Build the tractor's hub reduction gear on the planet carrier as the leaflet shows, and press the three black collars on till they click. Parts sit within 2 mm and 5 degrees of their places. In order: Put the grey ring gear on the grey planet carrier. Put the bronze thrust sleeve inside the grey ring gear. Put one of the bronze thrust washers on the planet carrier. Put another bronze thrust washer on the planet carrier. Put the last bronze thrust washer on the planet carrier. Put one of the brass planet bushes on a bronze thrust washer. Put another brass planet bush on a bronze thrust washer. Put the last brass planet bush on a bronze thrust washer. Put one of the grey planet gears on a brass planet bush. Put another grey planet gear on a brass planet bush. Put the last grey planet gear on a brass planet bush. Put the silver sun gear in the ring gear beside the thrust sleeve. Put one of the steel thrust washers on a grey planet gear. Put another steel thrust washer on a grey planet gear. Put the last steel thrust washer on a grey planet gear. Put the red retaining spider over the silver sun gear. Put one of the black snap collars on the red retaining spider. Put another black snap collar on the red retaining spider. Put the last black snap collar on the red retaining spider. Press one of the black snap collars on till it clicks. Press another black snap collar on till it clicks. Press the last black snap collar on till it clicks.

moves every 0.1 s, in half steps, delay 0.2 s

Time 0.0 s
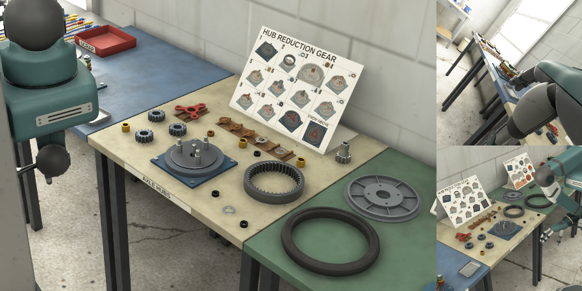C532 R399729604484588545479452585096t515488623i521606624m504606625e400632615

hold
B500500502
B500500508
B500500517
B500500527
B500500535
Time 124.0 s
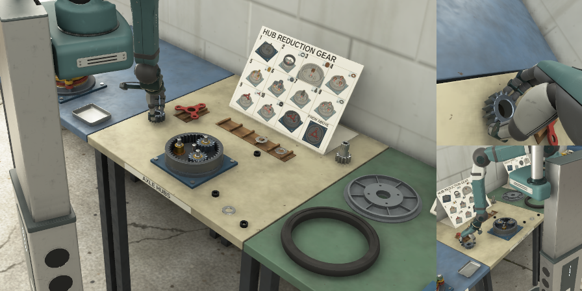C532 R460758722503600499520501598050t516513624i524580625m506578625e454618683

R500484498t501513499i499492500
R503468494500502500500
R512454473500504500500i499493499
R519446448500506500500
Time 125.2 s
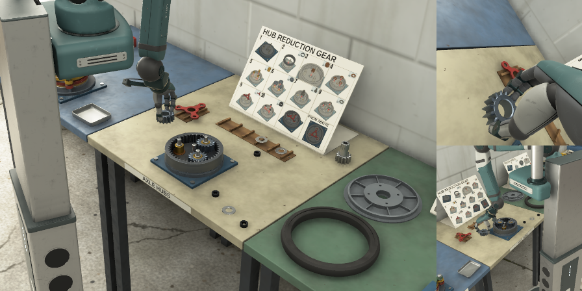C532 R470742693503600499535500594047t515515625i523579625m506577625e468602679

R540476403498526498500
R538478404498526498500
R532488418498522498500
R525500439498518498500
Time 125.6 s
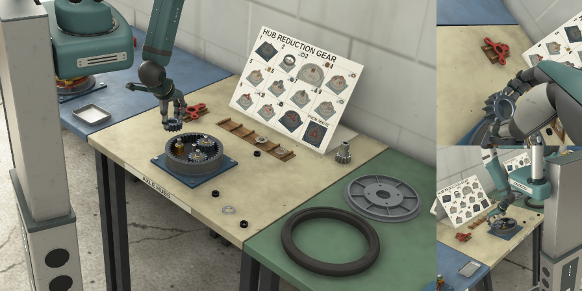C532 R478737673504600498550500586047t515515625i523579625m506577625e481601672

R515504466
R506500487500504500500
hold
hold
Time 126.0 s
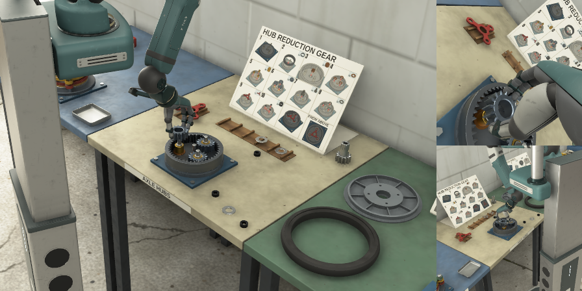C532 R482736660504600497560500580047t515515625i523579625m506577625e491604665

hold
hold
R502500500500500500500
hold
hold
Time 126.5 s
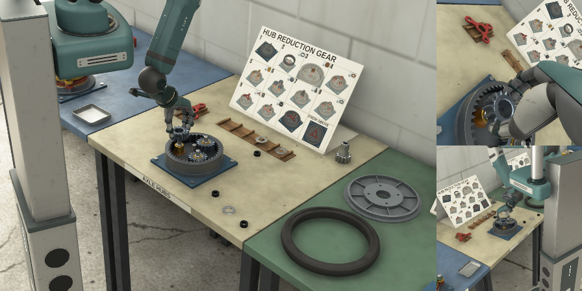C532 R483736660504600497561500579047t515515625i523579625m506577625e491604664

hold
R500500500
R498506500
R498520500
R500532500
R500530500
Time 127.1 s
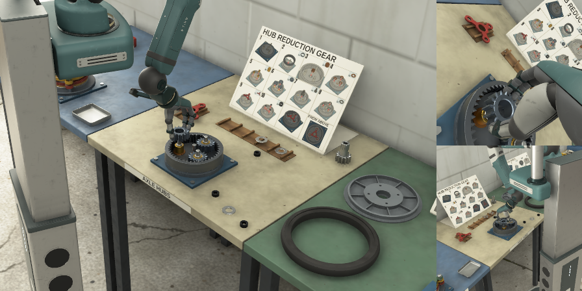C532 R483737660504600497561500579047t515515625i523579625m506577625e491604664

R500524500
R500520500
R500520500
R500514498
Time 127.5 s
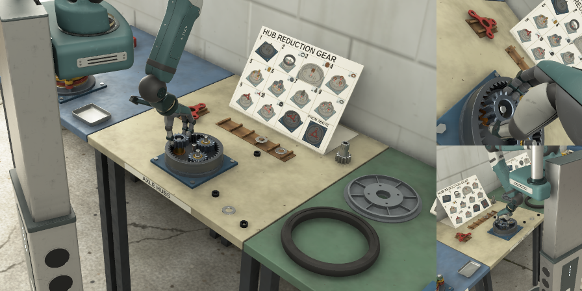C532 R483743660504600497561500579047t515515625i523579625m506577625e491610664

hold
hold
hold
R500500500t500507499i500497500m500497499
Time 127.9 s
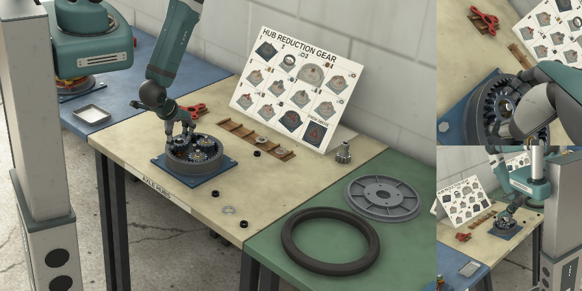C532 R483746660504600497561500579047t516515625i523579625m506577625e491613664

Rt499500500i500499500m500499500
Rt500498500i500502500m500502500
R500500500t500496500i500504500m500504500
Rt500491500i500510500m500511500
Rt500491500i500508500
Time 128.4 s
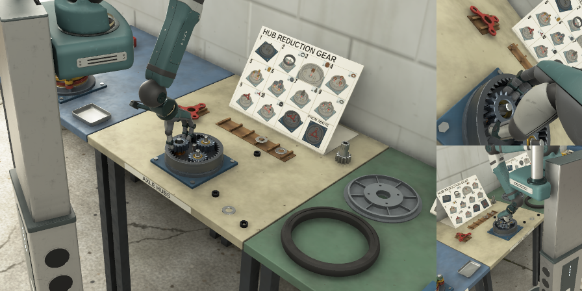C532 R483746660504600497561500579051t515513625i523580625m506578625e491613664

Rt500494500i500504500m500506500
Rt500494500
Rt500494499
Rt500493499
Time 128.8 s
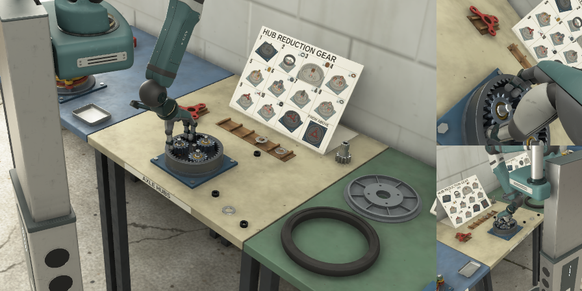C532 R483746660504600497561500579063t515509625i524588626m506588625e491613664

hold
Rt499492499
hold
R505486497t499510500i500489500m500488500
R514462498500504500500
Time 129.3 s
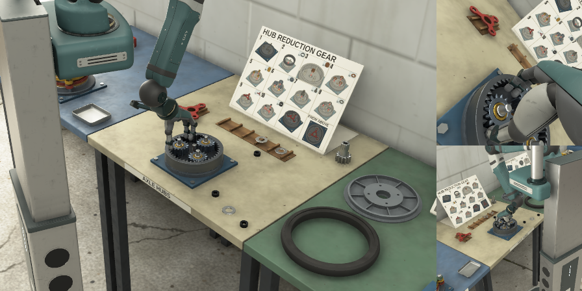C532 R483746660504600497561500579064t515508624i524588626m506588625e491613664

R542448502500512500500i500489500m500488500
R576452505500520502500t500509500
R602462506500524502500t500502500i500495500m500495500
R612470506502526502500t500502500i500496500
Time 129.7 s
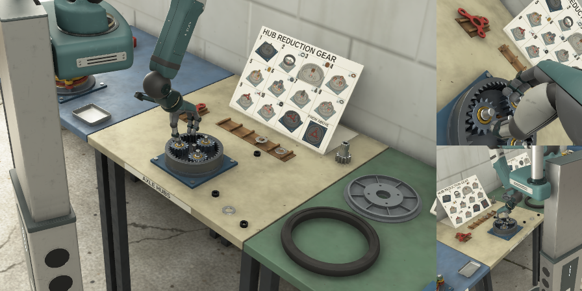C532 R488739660504600497565500576043t515518624i524576626m506575625e493606662

R614476506502524500500t501499500i500499500m500499500
R614478506502522500500t501504499i500497499m500498499
R617478504502520500500t500502500i500499500m500499500
R617478504502520500500t500504500i500497500m500498500
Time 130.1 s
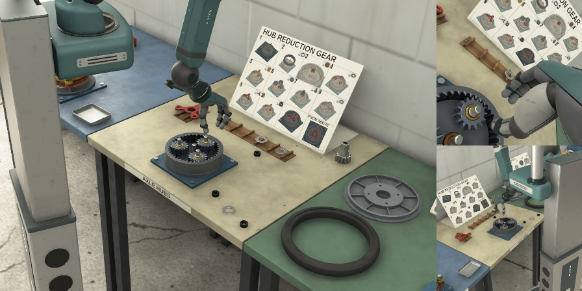C532 R511733662502600497577500563037t515520624i524572626m506572625e501594652

R617478504502518500500t500507499i500495499m500496499
R613478504502516500500t500500501i500501500m500501500
R615478504502514500500i500502500
R615478504502514500500t500496501
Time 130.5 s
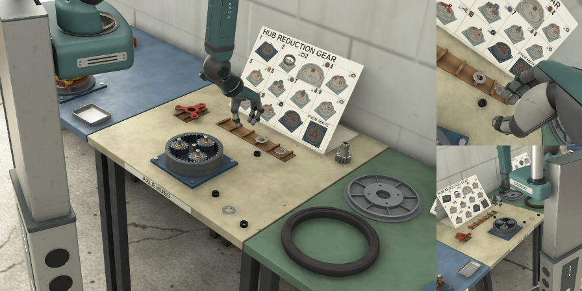C532 R531729663501600498585500553030t515524624i523569625m506570625e506588643

R615478504502512500500
R613478504502512500500
R614478506502510500500
R614478506502510500500
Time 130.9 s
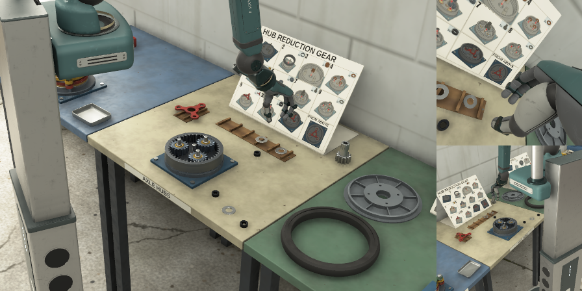C532 R558724664500600499590500544034t515522625i524571625m506571625e509587637

R614478506502510500500
R613478504502510500500
R612478506502510498500
R615478504502508498500
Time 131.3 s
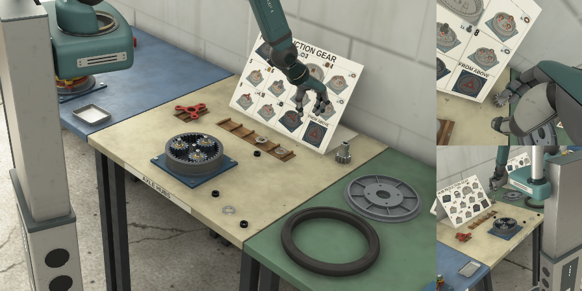C532 R581720665499600501593501537034t515522625i524571625m506571625e512592633

R604484505502508498500
R588494504502506500500
R560502502502504498500
R530502502
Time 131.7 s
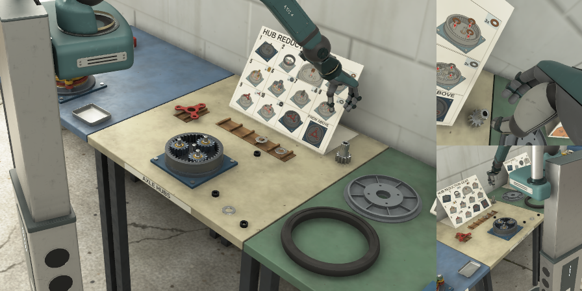C532 R603716666498600502595501531034t515522625i524571625m506571625e514604630

hold
hold
R500500500500500500500
R500500500
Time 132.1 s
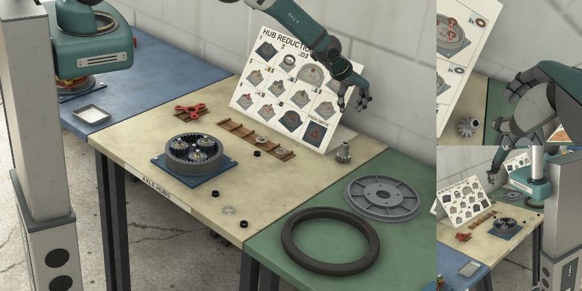C532 R609717667499600502595500530034t515522625i524571625m506571625e514614629

hold
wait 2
R498498500
hold
hold
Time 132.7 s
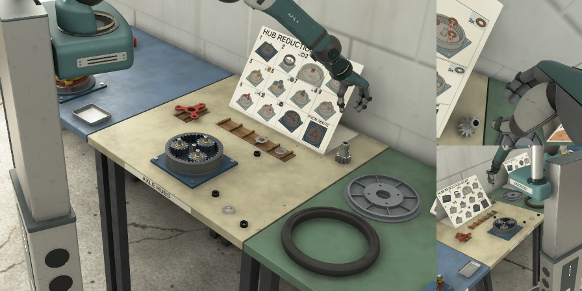C532 R608717667499600502595500530034t515522625i524571625m506571625e514614629

R500500500
hold
R500502500
R500508500e500508500
R500522500e500522500
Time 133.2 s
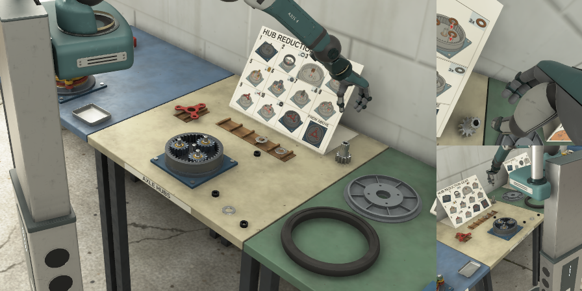C532 R608716667499600502595500530034t515522625i524571625m506571625e514613629

R500540500e500540500
R500552500e500552500
R500560500e498562500
R500552500e498554500
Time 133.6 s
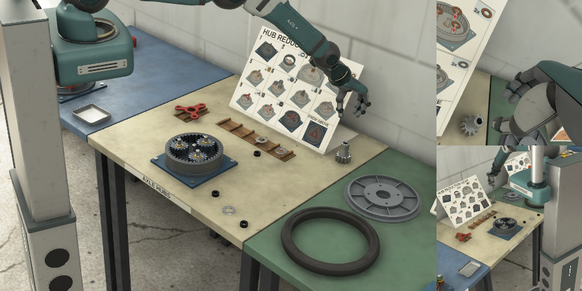C532 R608722667499600502595500530034t515522625i524571625m506571625e514618629

R500540500e500540500
R500538500e500538500
R500540500e500540500
R500540500e500540500
